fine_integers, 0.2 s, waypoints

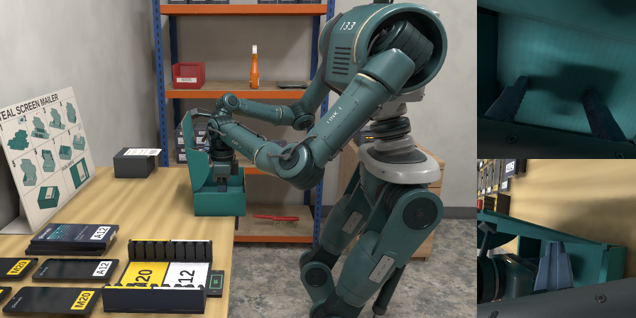R 486 -75 891, 31 71 -63, 34 -70 -62, 0. L 425 21 795, 0 0 -100, 1 -100 0, 70. Base. Camera 364 1082 1252, 1 -95 -30, -100 -2 0
48613,-7515,89127,-23019,-2586,-5544,0,42529,2059,79489,-31403,-199,41,6979,0,0,0

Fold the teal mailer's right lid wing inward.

42616,-10966,88979,-25308,-1847,-5044,1991,42405,2071,78591,-31316,-219,149,7039,-6,-13,-2
